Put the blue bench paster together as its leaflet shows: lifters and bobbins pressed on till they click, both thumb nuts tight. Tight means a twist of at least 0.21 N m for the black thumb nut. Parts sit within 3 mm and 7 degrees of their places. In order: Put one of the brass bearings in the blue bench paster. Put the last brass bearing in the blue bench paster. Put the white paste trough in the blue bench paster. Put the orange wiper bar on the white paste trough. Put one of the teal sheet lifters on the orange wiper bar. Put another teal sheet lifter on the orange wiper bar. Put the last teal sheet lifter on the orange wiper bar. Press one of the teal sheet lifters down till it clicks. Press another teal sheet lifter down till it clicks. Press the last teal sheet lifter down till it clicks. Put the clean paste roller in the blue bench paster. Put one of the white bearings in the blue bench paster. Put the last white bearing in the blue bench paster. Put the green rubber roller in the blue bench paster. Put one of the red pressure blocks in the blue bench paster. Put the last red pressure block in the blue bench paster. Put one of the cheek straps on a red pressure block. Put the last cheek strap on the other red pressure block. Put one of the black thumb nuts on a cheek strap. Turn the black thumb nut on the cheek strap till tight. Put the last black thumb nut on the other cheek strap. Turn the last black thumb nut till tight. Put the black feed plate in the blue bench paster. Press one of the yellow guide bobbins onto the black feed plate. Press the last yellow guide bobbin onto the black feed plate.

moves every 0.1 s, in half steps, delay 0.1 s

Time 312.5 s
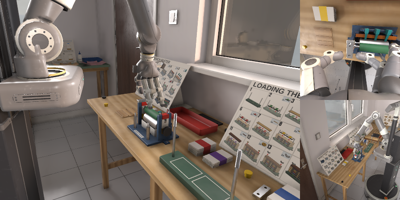C518 R493577492494599514549516414034t500470657i530617663m500527660r470616664e460428441

R502492500r500506495
hold
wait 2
Rt500498503i500498501m500503503r500498501
Rt500489512i500491508m500516513r500491508
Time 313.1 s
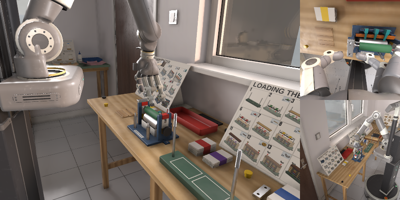C518 R494575493493599514549516414034t500470658i530625657m500527660r470625657e458427440

Rt500463521i500479515m500539520r500479515
Rt500447516i500473517m500548515r500473517
Rt500452507i500474514m500542506r500473515
Rt500469499
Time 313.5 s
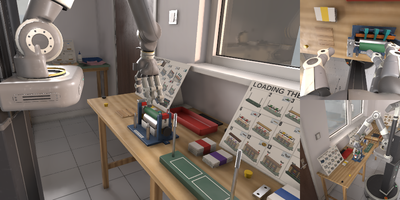C518 R494575493493599514549516414116t500430679i530602673m500570680r470601674e458427440

Rt500485497m500511499
Rt500494498m500507498
Rm500505499
R500490500t500507499i500491500m500493499r500491500
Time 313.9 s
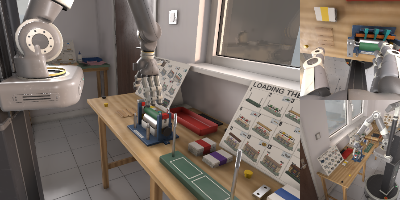C518 R494575493493599514549516414152t500409676i530591678m500588679r470591678e458427440

R500472500t500511500i500487501m500488500r500488500
R509458488500496498500t500511500i500488500r500489500
R526452465503488497500t500509499i500489499m500490499r500490499
R546462443506480493500t500507499i500489499m500489499r500490499
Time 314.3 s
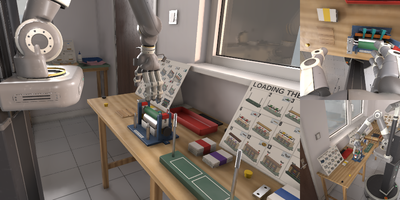C518 R496567489495599515553516416132t500421676i530576678m500576678r470577679e453423435

R557478427506474491500t500507500i500489500m500489500r500489500
R563492420506470491500t500507500i500487500m500488500r500488500
R565498418507470489500t500507500i500487500m500487500r500488500
R565500418507470489500t500508500i500488500m500488500r500489500
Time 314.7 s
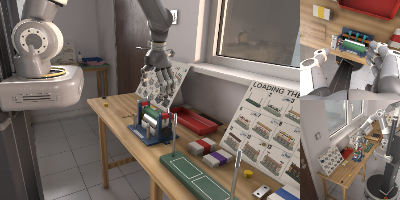C518 R508564474498598519568515429112t500427676i530563678m500563678r470564678e454422427

R564500418507470489500t500509500i500488500m500488500r500488500e526508446
R564500416507470489500t500509500i500488500m500488500r500488500e529510443
R566500416508470490500t500510500i500488500m500488500r500488500e528514447
R565500418508470490500t500511500i500488500m500488500r500488500e528518447
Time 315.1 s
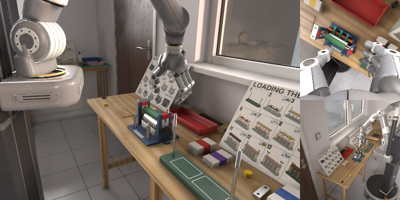C518 R523564456501597524584513448089t500436676i530548678m500548678r470550678e459424416

R565502418507470489500t500511500i500488500m500488500r500488500e529520443
R565500418507470489500t500511500i500488500m500488500r500488500
R565500418507470489500t500511500i500488500m500488500r500488500
R565500418507470489500t500511500i500488500m500488500r500488500
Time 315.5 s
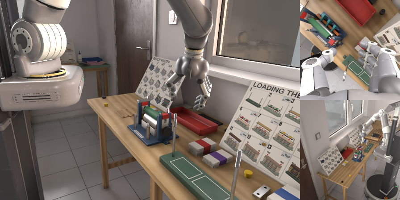C518 R537564438502595530595508470063t500448676i530534678m500534678r470536678e466428403

R564502416507470489500t500512500i500488500m500488500r500488500
R566502416507470487500t500512500i500488500m500488500r500488500
R565500418509472488500t500513500i500488500m500488500r500488500
R565500418508472490500t500513500i500495500m500495500r500489500
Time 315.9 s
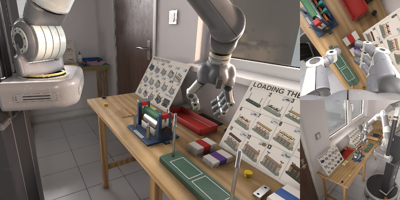C518 R552564419502593536600500494036t500461676i530520678m500520678r470522678e473436390

R566502416507470489500t500513500i500495500m500495500r500494500
R565504418507470489500t500513500i500497500m500497500r500496500
R565504418507470487500t500513500
R565514420507472487500t500503498m500498499r500498499
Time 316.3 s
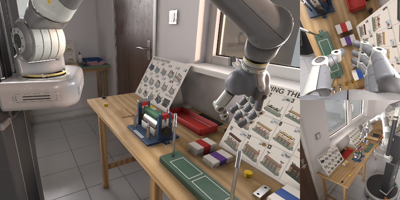C518 R567564401500591542598492517015t500476676i530514678m500514678r470514678e481449377

R562532424507474489500t500507496i500495498m500495498r500495498
R551556438506476491500t500502500i500499500m500499500r500499500
R536578457503484495500t500508498i500497499m500497499r500497499
R522590476501490496500t500499502i500499501m500499501r500499501
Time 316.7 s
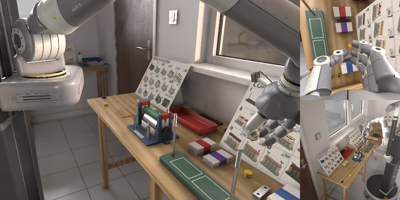C518 R579573385498588547592484535006t500482675i530511677m500511677r470511678e490469368

R510594492t500502501i500496500m500496500r500496500
R502586500t500502502m500497501
R500570502i500496500m500497500r500497500
R500550502t500505500
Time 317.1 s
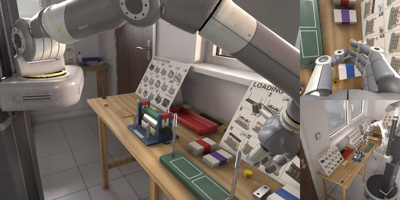C518 R581594383497588547591483538000t500485676i530508678m500508678r470508678e497488367

R500534502t500506500
R500518500t500505498m500498499r500498499
R500506500t500511495i500495498m500493498r500494498
Rt500517491i500491496m500489496r500491496
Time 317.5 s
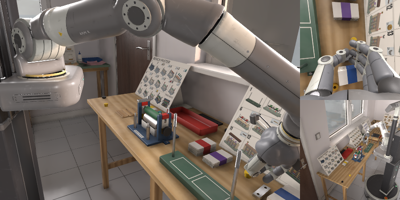C518 R581599383497588547591483538000t500488676i530506678m500508678r470506677e498491366

Rt500518491i500491496m500488495r500491496
R500500500
Rr500498499
hold
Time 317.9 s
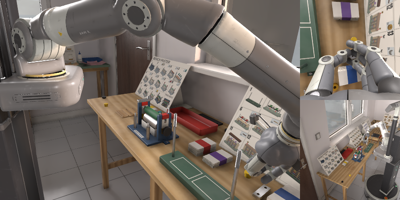C518 R581599383497588547591483538000t500493674i530497674m500510679r470497674e498490366

hold
hold
hold
R500500502
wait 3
R500502500
R500514500
R502528502
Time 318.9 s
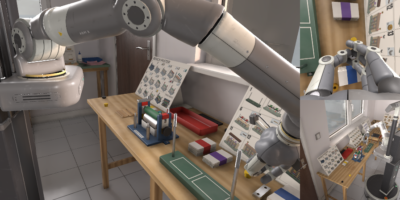C518 R581600383497588547591483538000t500493674i530497674m500510679r470497674e498490366

R502530502
R502524500e499520494
R500516500
R500512500
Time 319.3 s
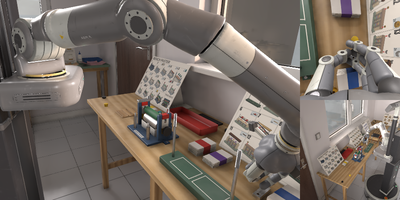C518 R581605384497589546591483538000t500493674i530497674m500510679r470497674e499495366

R493510505
R484510509
R477508513
R474508517r500501502
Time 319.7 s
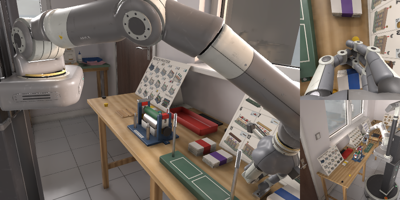C518 R580606385498589546591483538000t500493674i530497674m500510679r470496672e497493365

R474508517
R474508517
R474508517
R473508519
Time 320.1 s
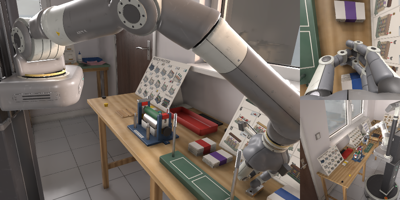C518 R576606387498589546591482538000t500493674i530497674m500510679r470496672e496489364

R473508519
R473508519
R473508519
R473508519
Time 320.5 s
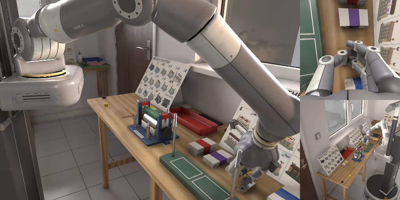C518 R571606391498589545591482538000t500493674i530497674m500510679r470495672e494485363

R473508519
R473508519
R473508519
R472508516
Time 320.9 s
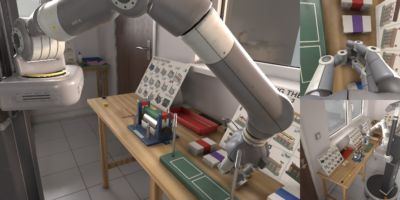C518 R566606394498589545591482538000t500493674i530497674m500510679r470495672e492481362

R472506516
R474508517
R473508519
R473508519
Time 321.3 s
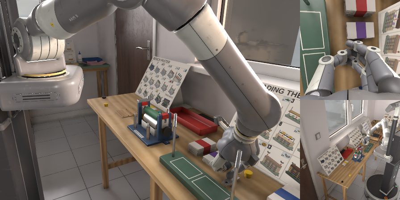C518 R560606397498589545591482538000t500493674i530497674m500510679r470495672e490477362

R474508517
R478508514
R486508509
hold
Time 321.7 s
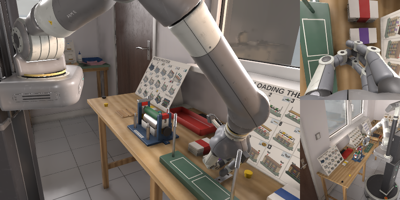C518 R556606400498589546591482538000t500493674i530497674m500510679r470495672e489475362

hold
hold
R495498503
R495486503
R498476502t500514493i500501500
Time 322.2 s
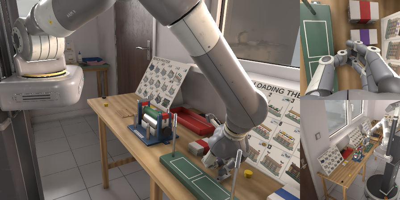C518 R556606400498589546591483538000t500493674i530497674m500510679r470496674e488473362

R500472500t500513493m500487495r500501500
R500476500
R500484500
R500492500t500514493i500499500m500486495r500499500
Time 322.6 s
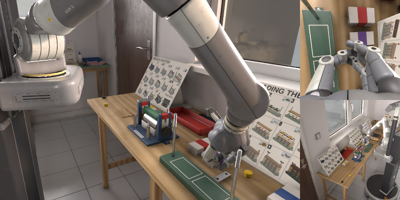C518 R555600400498589546591483538000t500493674i530498674m500510679r470497674e486470362

Rr500499500
hold
Rt500512493i500501500m500487495r500501500
Rt500511495i500502501m500488496r500502501
hold
Rt500500501i500516507m500499500r500516507
Rt500473510i500553512m500523506r500554512
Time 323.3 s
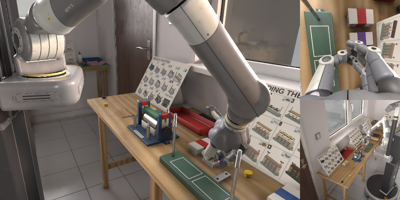C518 R555600400497588547591483538000t500493675i530498674m500510679r470498674e486470362

Rt500439509i500589503m500549507r500589503
Rt500424501i500600483m500574498r500600483
Rt500442495m500558494
Rt500465492i500536482m500535492r500536482
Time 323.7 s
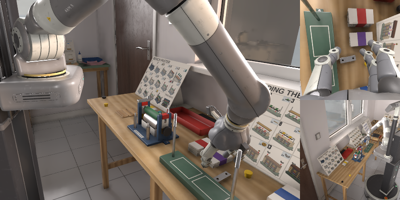C518 R555600400497588547591483538085t500446686i530580683m500554687r470580683e486470362

Rt500481493i500516489m500514495r500516489
Rt500491497i500513490r500513490
R502500500500502500500t500493497
R509496498498510500500
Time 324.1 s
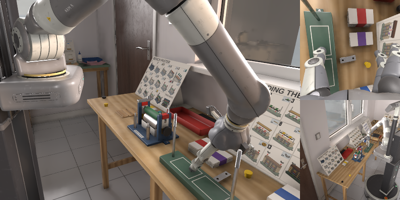C518 R556600400498588547591483537152t500410677i530621660m500590678r470621660e486470362

R517492496494518501500t500501499m500497500
R524492495489526502500t500510499m500488500
R530496494489530504500t500511500m500488500
R532498493489532504500t500510499m500489499
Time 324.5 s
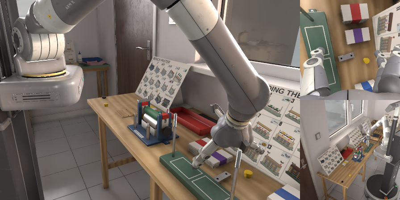C518 R559599399503590543595485526150t500412677i530624658m500585679r470624657e487467365

R532498493487534503500t500508499m500489499
R528498494487534503500t500507500m500489500
R526498495487534503500t500507500m500488500
R522500495489532504500t500507500m500487500
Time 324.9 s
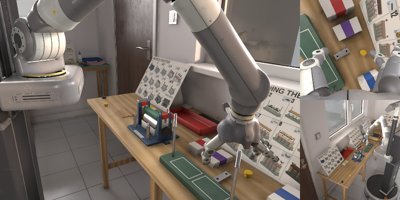C518 R566598398509594533599490501123t500424676i530624657m500570678r470624657e490463374

R515500495488532506500t500507499m500488500
R510498494488534506500t500508499m500488500
R505498497488534506500t500508500m500487500
R497500497490532508500t500509500m500488495
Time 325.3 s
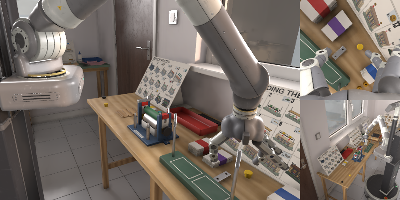C518 R570598396512597522597493476101t500432676i530624657m500556678r470624657e493460384

R492500498490532508500t500510500m500488490
R486500497490532508500t500510500m500487483
R482500498492532510500t500510500m500488487
R478500499492534510500t500510500m500489492
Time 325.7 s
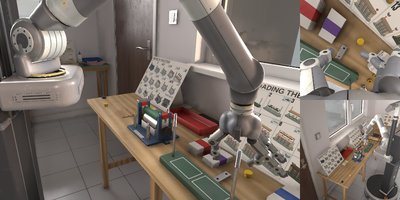C518 R568598395510599511586497449070t500443676i530624657m500536665r470624657e495457397

R475500501492534510500t500511494m500497498
R473504500492532510500t500512489m500496499
R474508498492530510500t500512485
R478520499494526509500t500513487
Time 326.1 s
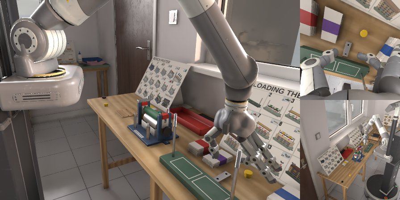C518 R563599395505600504572499431052t500455671i530624657m500530660r470624657e496455405

R484530500496522507500t500510491m500499500
R490532500497512505500t500507497
R496524499t500496504i500499500m500495498r500499501
R500514502t500493504i500500499m500499500r500500499
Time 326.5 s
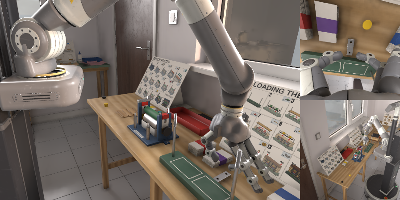C518 R559604394500600500560500420036t500468657i530624657m500528660r470624657e498459410

Rt500502499
R500500500t500505497i500503497m500502501r500501499
R500500500i500503497
Ri500503497
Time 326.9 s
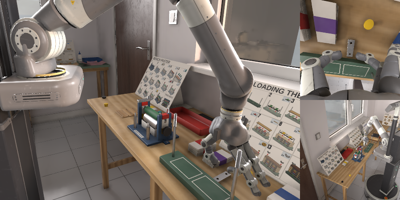C518 R559606395500600500560500420035t500468659i530619662m500527660r470625656e499460410

hold
Ri500506494
hold
R500502500
R500512498500504500500
R502526498500508500500
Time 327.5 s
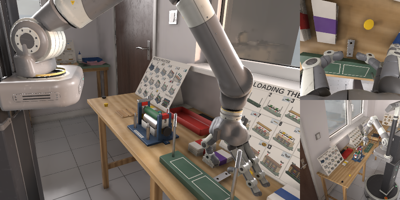C518 R559606395500600500560500420034t500470658i530619662m500527660r470625657e499460410

R502536498500508500500
R500536498
R498530500
R500520500t500503500m500497500
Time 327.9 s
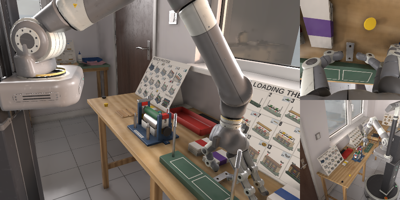C518 R559613394499600500556500417034t500470658i530619662m500527660r470625657e502465410

R500510500t500512500m500489500
R500504500500502500500m500488500
Rt500507500m500498500
Rt500500499i500504497m500497498r500497502
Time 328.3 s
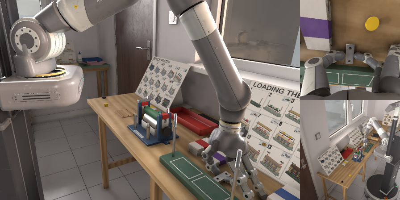C518 R560616394500600500556500417018t500478658i530620661m500519660r470625657e503467410

Rt500502497i500499500m500491495r500493506
Rt500505496i500495504m500486492r500493506
Ri500492506m500488494r500492506
Rt500509497m500487495r500492506
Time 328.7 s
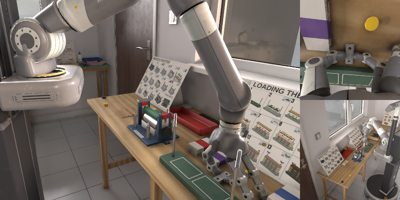C518 R560616394500600500555500417016t500478657i530621660m500517658r470621660e503467410

Ri500492506r500492506
Ri500492506r500492506
Rt500509496i500492506m500486493
R498504502502498502500i500492506r500492505
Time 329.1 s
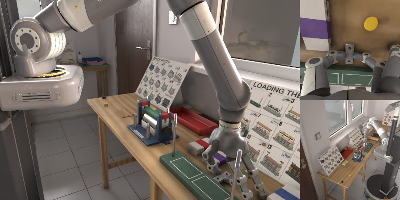C518 R560616394501600499555498417015t500479657i530617664m500517659r470617664e503467410

hold
R497504503i500492505r500492505
R495498503i500492505r500492505
R495490503
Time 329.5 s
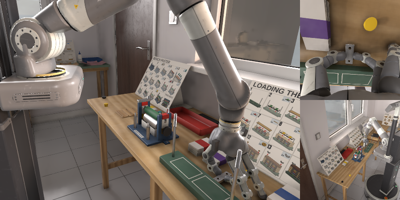C518 R560615394501600498556497417015t500479657i530614666m500517659r470613666e503466411

R496482501i500492505r500492505
R498472500503500503500i500492505r500492505
R500472498i500492504r500492504
R500482498i500494503r500491504
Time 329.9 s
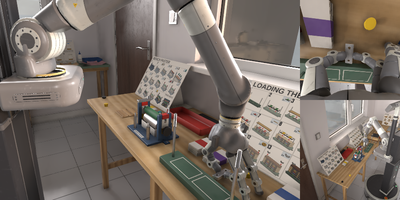C518 R559611394500600499556499417015t500479658i530605672m500517659r470604672e501463411

R500492500
Ri500495502r500496502
hold
hold
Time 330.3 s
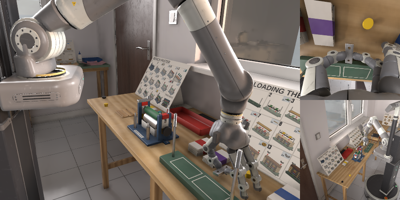C518 R559609394500600500556500417015t500479658i530598675m500516659r470595675e500462410

R492490510
R482478525502502500500
R467466546503502503500
R453460563505502503500e467452519
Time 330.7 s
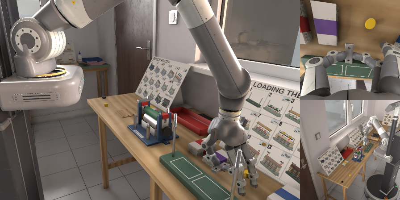C518 R558606397500600500556500417014t500479658i530595676m500516659r470595676e499459412

R446458574505502503500e460448522
R442456577507504506500
R443456579507504506500
R443456579507502506500
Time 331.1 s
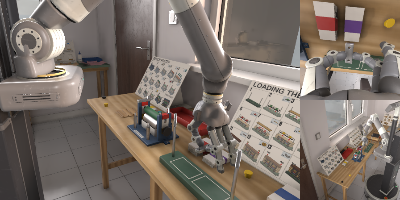C518 R546597412498600505554505416014t500479658i530595676m500516659r470595676e490448417

R441456579507502506500
R444456578507502506500
R444456578507502506500
R444456578507502506500
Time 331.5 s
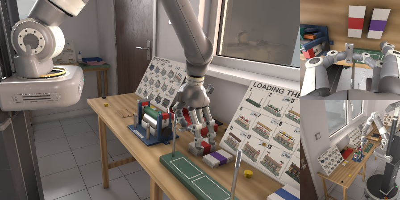C518 R533587430495599509552511415014t500479658i530595676m500516659r470595676e480438423

R446458576507502506500
R449464571505502505500
R456472558505502503500
R465480545505502503500
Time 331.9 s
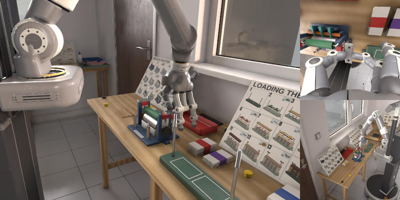C518 R521578447492599514550516415014t500479658i530595676m500516659r470595676e469430428

R479494528
R493506515
R497508505
Rm500488494
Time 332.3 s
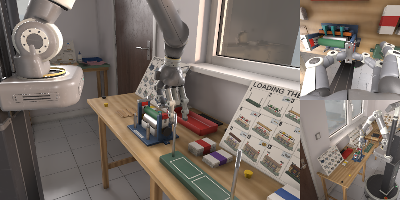C518 R516576454491598516549518415014t500479658i530595676m500516659r470595676e465428429

hold
hold
hold
R500506498
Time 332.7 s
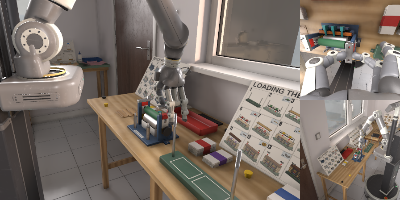C518 R515577454491598516549518415014t500479658i530595676m500516659r470595676e466428429

R501514496498500498500
R501516496
R498516498
R500516500
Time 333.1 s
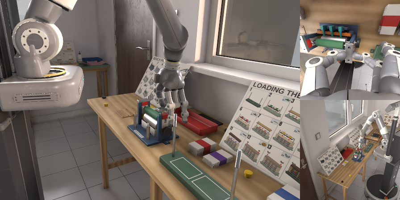C518 R516579454492598515549517415014t500479658i530595676m500516659r470595676e468430430

R500516500
R500516500
R500514500
R500508500
